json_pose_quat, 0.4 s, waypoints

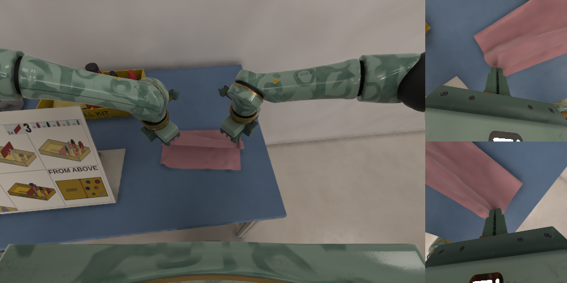R 447 -73 91, 7 3 -100, 73 -69 3, 2. L 439 147 91, 14 4 -99, -65 -75 -12, 2. Base. Head 0 57. Camera 110 0 594, 54 0 -84, 0 -100 0
{"right": {"position": [0.447, -0.073, 0.091], "rotation": [0.001, -0.918, -0.396, -0.040], "gripper": 0.002}, "left": {"position": [0.439, 0.147, 0.091], "rotation": [0.044, -0.934, 0.350, -0.060], "gripper": 0.002}, "base": [0.000, 0.000, 0.000], "head": [-0.001, 0.998]}

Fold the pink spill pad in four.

{"right": {"position": [0.430, -0.072, 0.059], "rotation": [0.003, -0.920, -0.392, -0.013], "gripper": 0.005}, "left": {"position": [0.423, 0.148, 0.059], "rotation": [0.051, -0.934, 0.352, -0.046]}}
